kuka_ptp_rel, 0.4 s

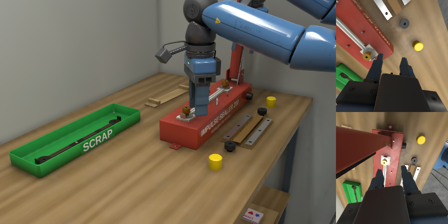R joints -15 10 108 0 -111 87, 492 -105 193, 13 4 -99, -94 -31 -13, 42. L joints -1 6 100 0 -105 -136, 473 211 117, 1 0 -100, -69 72 -1, 42. Torso joints 801. Camera 122 881 428, 50 -77 -40, -84 -54 -1

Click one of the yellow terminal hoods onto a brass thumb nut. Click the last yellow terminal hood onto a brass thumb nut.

R: PTP_REL {A1 2.13, A2 -5.77, A3 2.59, A4 -0.26, A5 0.95, A6 3.54}
L: PTP_REL {A1 6.72, A2 -9.23, A3 2.64, A4 0.10, A5 6.62, A6 26.53}
